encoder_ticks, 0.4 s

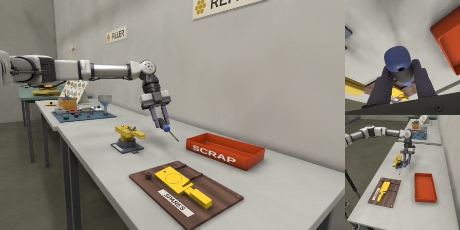R joints -58 90 88 84 62 83 -86, 787 50 106, -7 -49 -87, 88 -44 18, 30. Torso joints 626. Base. Camera 237 -450 285, 76 62 -19, 64 -77 4
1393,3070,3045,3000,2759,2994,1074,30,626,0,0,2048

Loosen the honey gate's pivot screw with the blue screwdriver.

1261,3071,2950,3160,2858,2934,1294,0,627,0,0,2048
